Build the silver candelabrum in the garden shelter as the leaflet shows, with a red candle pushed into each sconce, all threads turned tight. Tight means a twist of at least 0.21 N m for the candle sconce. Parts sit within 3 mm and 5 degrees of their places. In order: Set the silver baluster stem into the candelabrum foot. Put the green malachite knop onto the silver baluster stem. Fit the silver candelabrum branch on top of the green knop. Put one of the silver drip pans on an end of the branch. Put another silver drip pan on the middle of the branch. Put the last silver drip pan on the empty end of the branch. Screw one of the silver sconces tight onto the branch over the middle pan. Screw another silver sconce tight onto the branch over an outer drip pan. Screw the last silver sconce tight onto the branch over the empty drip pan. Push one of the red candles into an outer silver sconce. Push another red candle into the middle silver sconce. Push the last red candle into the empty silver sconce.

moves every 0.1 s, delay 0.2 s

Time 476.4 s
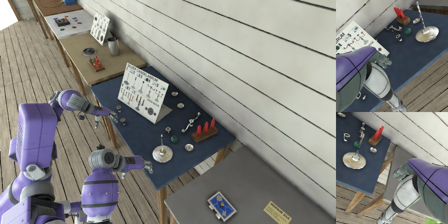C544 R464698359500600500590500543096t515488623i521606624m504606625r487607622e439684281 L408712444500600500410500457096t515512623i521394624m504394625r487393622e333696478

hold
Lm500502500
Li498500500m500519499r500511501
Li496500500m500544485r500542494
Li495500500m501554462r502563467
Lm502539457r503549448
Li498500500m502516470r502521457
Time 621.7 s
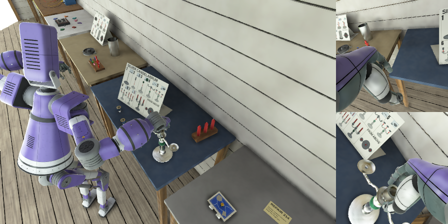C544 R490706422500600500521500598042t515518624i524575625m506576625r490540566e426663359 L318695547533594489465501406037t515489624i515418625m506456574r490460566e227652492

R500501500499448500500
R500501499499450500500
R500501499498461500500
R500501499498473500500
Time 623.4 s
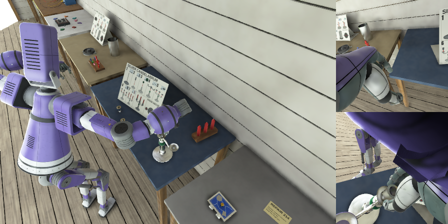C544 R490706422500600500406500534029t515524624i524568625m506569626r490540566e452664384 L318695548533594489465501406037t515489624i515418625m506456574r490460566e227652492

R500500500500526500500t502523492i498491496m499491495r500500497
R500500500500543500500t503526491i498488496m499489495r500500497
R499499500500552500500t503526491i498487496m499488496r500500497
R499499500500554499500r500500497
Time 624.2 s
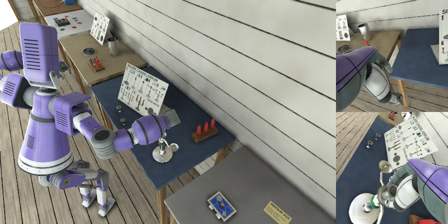C544 R490706422500600499477501597022t514528624i524565625m505565624r490540560e435657366 L318695547533594489465501406037t515489624i515418625m506456574r490460566e227652492

R500499500500550499500
R500500501500545499500e478440519
R500500501501538499500i498487496r500501499
R500500501501528500500e494452533
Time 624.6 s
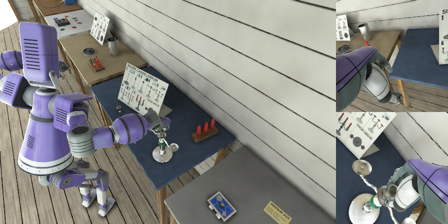C544 R490706422499600499552501585022t514528624i524565625m505565625r490541557e420642361 L318695547533594489465501406037t515489624i515418625m506456574r490460566e227652492

R500500501500522500500e498472523
R500500501500522500500r499501499e499488510
R500500501500524500500e500497503
R500500500500527500500e503502499
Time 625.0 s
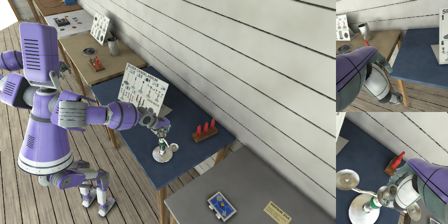C544 R490706422500600499585501553022t514528624i524565625m505565625r490542556e416621374 L318695548533594489465501406037t515489624i515418625m506456574r490460566e228652492

R500500500500528500500e506510494
R500500500500532500500e512509499
R500500500500543500500
R501500501500551500500
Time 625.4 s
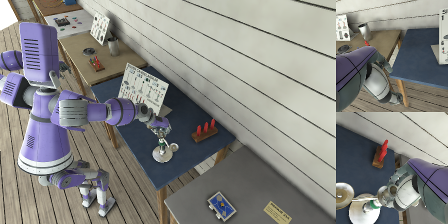C544 R489706422499600500598501518022t514528624i524565625m505565625r489543556e417622373 L318695548533594489465501406037t515489624i515418625m506456574r490460566e227652492

R501500501499554500500
R501500500499554500500
R500500500500555500500t506526491
R500500500500554501500
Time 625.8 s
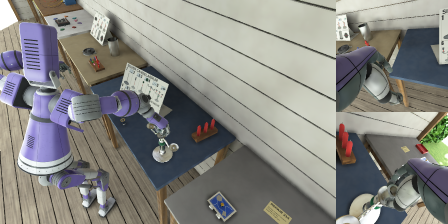C544 R490706422500600501587500450022t513528624i524565625m505565625r489543556e428621382 L318695547533594489465501406037t515489624i515418625m506456574r490460566e227652492

R500500500500554501500
R500500500499546501500
R500500500499525501500
hold
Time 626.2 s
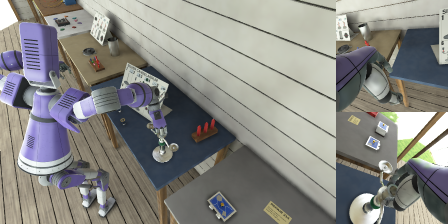C544 R490706422501600501523501403022t515528624i524565625m505565625r489543556e441625395 L318695547533594489465501406037t515489624i515418625m506456574r490460566e227652492

hold
hold
Rt502516496i499492498m500493498
R500500500500495500500t500503500i500499500m500499500
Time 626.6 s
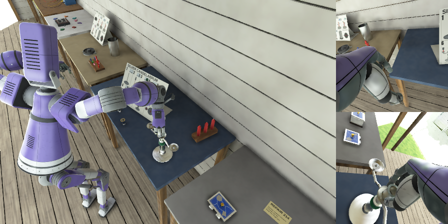C544 R490706423500600500502500400022t515528624i524565625m505565625r489543556e444627398 L317695547533594489465501406037t515489624i515418625m506456574r490460566e227652492

R500500500501477500500t500499500i500501500m500501500
R500500500501459500500t500499500i500501500m500502500
R500500500500451500500t500498500i500502500m500502500
R500500500500448500500t500498500i500502500m500502500
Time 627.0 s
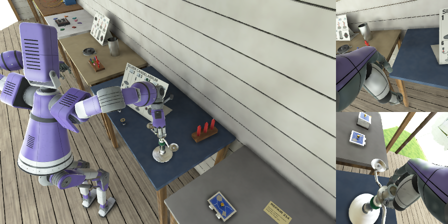C544 R490706423500600500517500401025t515527624i524567625m505566625r489543556e442626396 L318695548533594489465501406037t515489624i515418625m506456574r490460566e228652492

R500500500500447500500t500492500i500507500m500507500r500499503e469504460
R499499499500449500500m501507500r501498506e469516454
R499500499500449500500t500495500r501497507e468520456
R500500500500448499500i500502500r500499506e469527459
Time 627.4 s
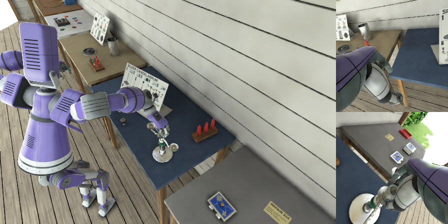C544 R490706423499600500581501441032t515523624i524570625m505570625r489542556e431624382 L318695548533594489465501406037t515489624i515418625m506456574r490460566e228652492

R500500500500453499500r500500504e475524469
R500500500500458500500
R501499499500461500500e489517485
R501499499500462500500r500500501e496540479
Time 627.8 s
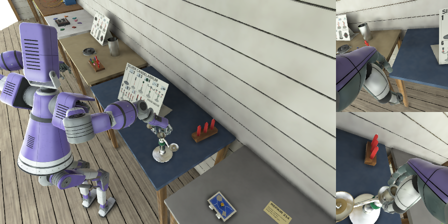C544 R489706423500600499599500512042t515518624i524575625m506575625r490540564e418634365 L318695547533594489465501406037t515489624i515418625m506456574r490460566e227652492

R501500499500462500500e504552480
R500500499500459500500
R500500500500455500500
R500500501499452500500
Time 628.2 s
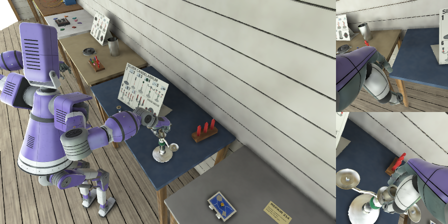C544 R490706422500600500577500564042t515518624i524575625m506575625r490540566e417648358 L318695547533594489465501406037t515489624i515418625m506456574r490460566e227652492

R501500500499450500500
R500501499499448500500
R500501500499448500500
R500500500499447500500
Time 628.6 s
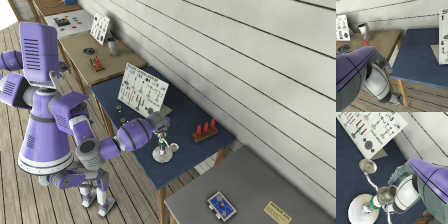C544 R490706422500600500516500599042t515518624i524575625m506575625r490540566e427663360 L318695547533594489465501406037t515489624i515418625m506456574r490460566e227652492

R500500500499449501500
R500501500498449500500
R500501499498450500500
R500501499498456500500e523492530
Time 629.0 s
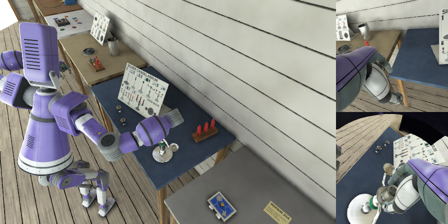C544 R490706423500600502442499582042t515518624i524575625m506575625r490540566e443667372 L318695547533594489465501406037t515489624i515418625m506456574r490460566e227652492

R500501499498467500500e513481521
R500501499498477500500e507477515
R500501500498480500500e504479513
R500501500499481499500e504480512
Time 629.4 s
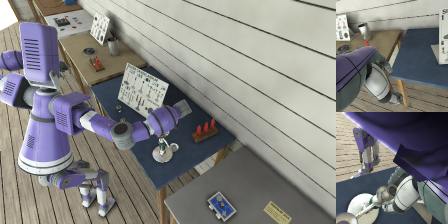C544 R490706422500600501405500532042t515518624i524575625m506575625r490540566e452663384 L318695548533594489465501406037t515489624i515418625m506456574r490460566e228652492

R500501501500483500500e502484510
R500500500500490500500
hold
hold
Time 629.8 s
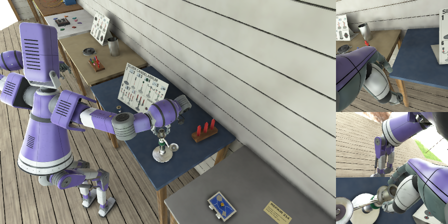C544 R490706423500600500400500504042t515518624i524575625m506575625r490540566e453655389 L318695548533594489465501406037t515489624i515418625m506456574r490460566e228652492

hold
Rt500503500i500497500m500497500
R500500500500501500500t500509500i500491500m500491500e499495501
Rt500512500i500488500m500488500e499492502
R500500500500502500500t500511500i500489500m500489500
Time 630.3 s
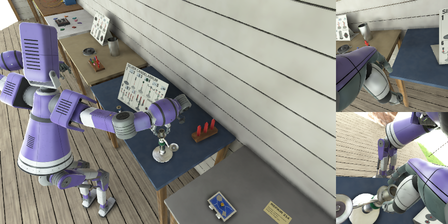C544 R490706423500600500400500500041t515518624i524574625m506574625r490540566e453655389 L318695547533594489465501406037t515489624i515418625m506456574r490460566e228652492

R500500500500504500500t500499500i500495500m500495500
R500500500500509500500t501511497i499495498m500495497r500500499
R500500500500523500500t502524491i498490496m500490494r500500497
R500500500500538500500t504533487i497486495m499486493
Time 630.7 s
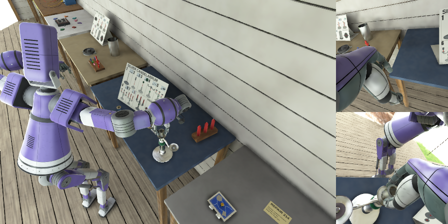C544 R489706422500600500400500504025t515525625i525565626m506565626r490540566e453652389 L317695548533594489465501406037t515489624i515418625m506456574r490460566e227652492

R500499500500548500500t504532487i497485495m499485493r500500497
R499499500500553500500t504532487i497484494m499484493r500500497e474488471
R499499500500556500500e468499462
R500499500501555500500r500500497e464508459
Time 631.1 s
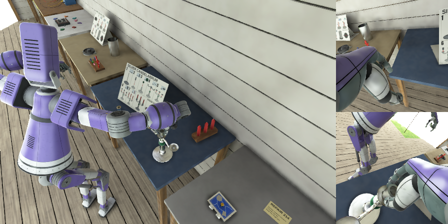C544 R490706422500600499414501552021t515528624i524564625m505564625r490540563e448647384 L318695547533594489465501406037t515489624i515418625m506456574r490460566e228652492

R500499500501555499500e461504463
R500499500500556499500t504531488r500501497e458495469
R500500500500555500500e461486479
R500500500501555500500
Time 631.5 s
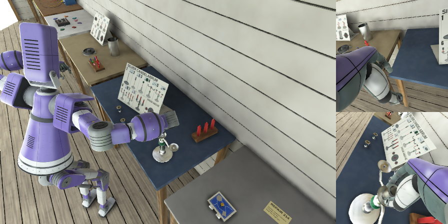C544 R490707422500600499482501598021t515528624i524564625m505564625r490540559e433648368 L318695547533594489465501406037t515489624i515418625m506456574r490460566e227652492

R500500500500552499500m501485494r500501499
R500501500500546499500
R500501500500536499500e492445539
R499501501500525500500t504530488r500501499e497472524
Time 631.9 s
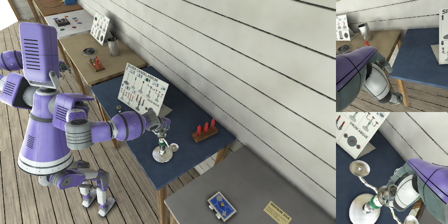C544 R490707422499600500559501581021t515528624i524564625m505564625r490542557e419634365 L317695547533594489465501406037t515489624i515418625m506456574r490460566e227652492

R499501501500519501500e499493506
R499502500500518501500e500500500
R499502501499519500500e501500501
R499502501499520500500e503503499
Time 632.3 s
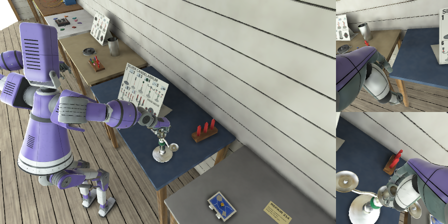C544 R490707422499600501587500549021t514528624i524564625m507565625r490543556e416620375 L318695547533594489465501406037t515489624i515418625m506456574r490460566e228652492

R500502500499522500500e506510493
R500502500499523500500e509518489
R500502500499523500500e512522489
R500502500499524500500t506529489i497485495e515523491
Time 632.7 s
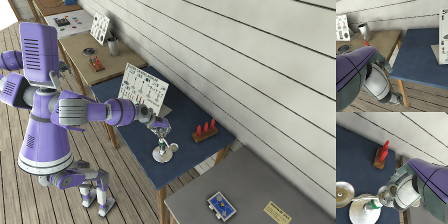C544 R490707422500600501598500520021t514528624i524564625m507565625r490543556e417622373 L318695548533594489465501406037t515489624i515418625m506456574r490460566e227652492

R500502500499523500500e518521495
R500501500499523501500
R500502500499524501500
R500502501499524500500
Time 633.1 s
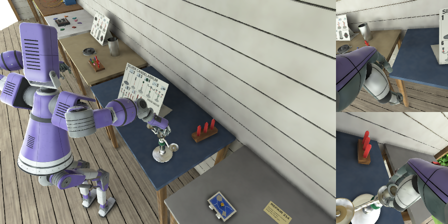C544 R489707422500600501599500486022t515528624i524565625m507565625r490543556e422630370 L318695547533594489465501406037t515489624i515418625m506456574r490460566e228652492

R500501501500523500500e519504512
R500502500500523501500
R500502500499524501500
R500502500499524501500
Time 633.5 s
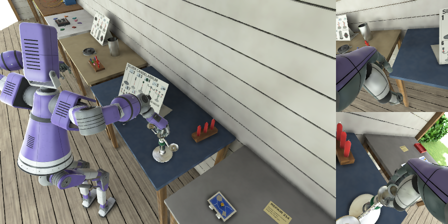C544 R489707422500600501588500453022t514528624i524565625m507565625r490543556e429631374 L318695548533594489465501406037t515489624i515418625m506456574r490460566e228652492

R500502500500523501500
R500502500500524501500e516502516
R500502500499524501500
R499502500499523501500t508529489i498485495
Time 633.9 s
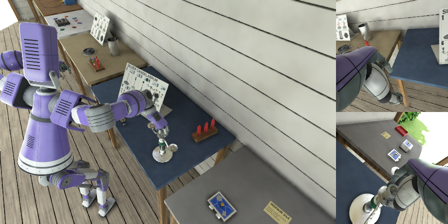C544 R490707422500600501567501426022t514528624i524564625m507565625r490543556e436633380 L318695548533594489465501406037t515489624i515418625m506456574r490460566e228652492

R499502500500523501500
R499502500500524501500
R499502500499523501500t510529489e512504513
R499502500499518501500e508498513
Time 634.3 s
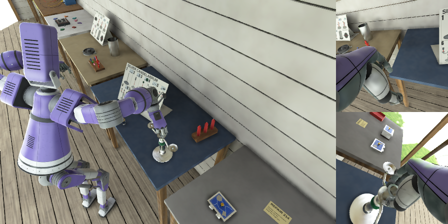C544 R490707422500600501537501407021t512528624i525564625m507565625r490543556e442635385 L318695548533594489465501406037t515489624i515418625m506456574r490460566e228652492

R499502500500512501500t511528490m498484493
R499502500500509501500e502496508
R500500500500497500500t512528490e499500499
hold
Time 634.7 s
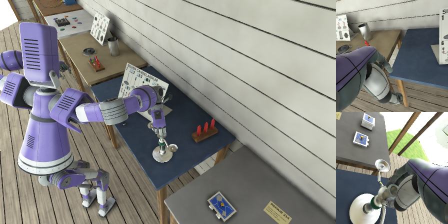C544 R490707422501600500512500401021t512528624i525564625m507565625r490543556e446635390 L318695548533594489465501406037t515489624i515418625m506456574r490460566e227652492

hold
hold
hold
Rt506518495i498491498m500491497
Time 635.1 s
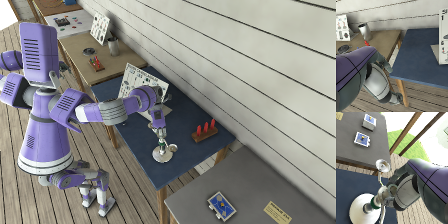C544 R490707422501600500516500401021t514528624i525564625m506564625r490543556e445635389 L317695547533594489465501406037t515489624i515418625m506456574r490460566e227652492

Rt501503500i500498500m500498500
Rt500499500i500501500m500501500
Rt500499500i500501500
Rt501499499i500502499m500502499
Rt501498500i500502500m500502500
Rt501493500i499508500m500507500r500499503
Rt501493500i499509500m500508500r500499505
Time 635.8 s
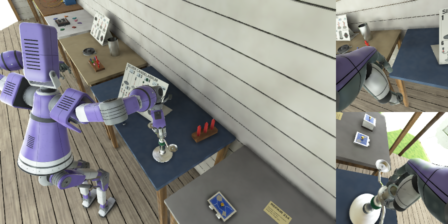C544 R490707422501600500515500401026t514525624i525566625m506567625r490543556e445635390 L318695547533594489465501406037t515489624i515418625m506456574r490460566e228652492

Rr500499505
Rr500499505
Rr500499505
Ri499500500r500499504
